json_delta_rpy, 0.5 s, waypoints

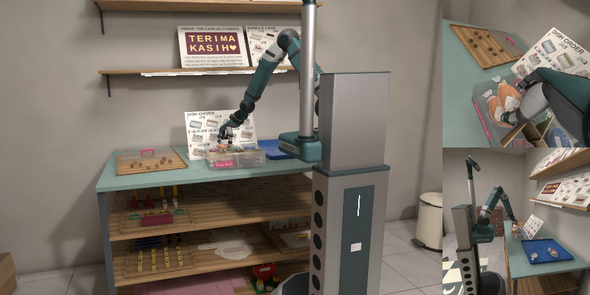R 456 354 125, -8 19 -98, 91 42 0, 39, tips 15 9 125, 15 82 126, 6 43 70. Base. Camera -1102 785 466, 94 -25 -22, -26 -96 -3

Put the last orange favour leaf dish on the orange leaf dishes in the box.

{"arm": {"position": {"x": 0.7, "y": 1.7, "z": -22.9}, "rotation": {"roll": 1.3, "pitch": 1.7, "yaw": -2.2}, "grip": 0.37, "thumb": {"thumb_x": 0.1, "thumb_y": 2.7, "thumb_z": 0.0}, "index": {"index_x": 0.1, "index_y": -2.4, "index_z": 0.0}, "middle": {"middle_x": 0.0, "middle_y": 0.0, "middle_z": -0.1}}, "base": {"forward": 0.2, "left": 0.1, "turn_left": 0.0}}
